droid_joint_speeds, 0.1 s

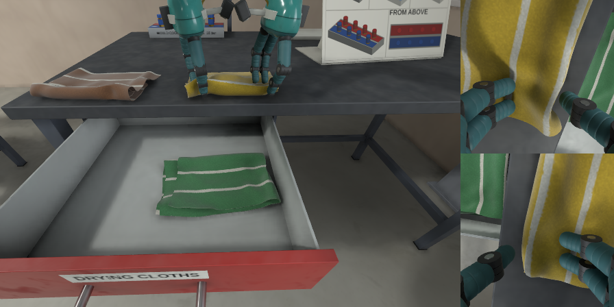R joints 86 27 -68 50 86 -82 24, 597 -76 880, 0 11 -99, 96 26 3, 42, tips 0 -30 145, 12 29 146, -12 29 147. L joints 87 27 -70 53 -96 80 -122, 597 63 879, 4 -9 -100, -96 -27 -2, 42, tips 0 30 146, 12 -29 147, -12 -29 147. Torso joints 480. Base. Head 0 42. Camera 192 0 1040, 74 0 -67, 0 -100 0

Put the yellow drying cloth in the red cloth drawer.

[-0.04, -0.04, 0.00, -0.05, -0.02, 0.04, -0.03, 0.66, 0.000, 0.000, 0.000, 0.000, 0.000, 0.000, 0.000, 0.000, 0.000, -0.03, -0.03, -0.02, -0.05, -0.01, -0.04, -0.03, 0.67, 0.000, 0.000, 0.000, 0.000, 0.000, 0.000, 0.000, 0.000, 0.000, 0.000, 0.000, 0.000, 0.00, 0.00, 0.00]
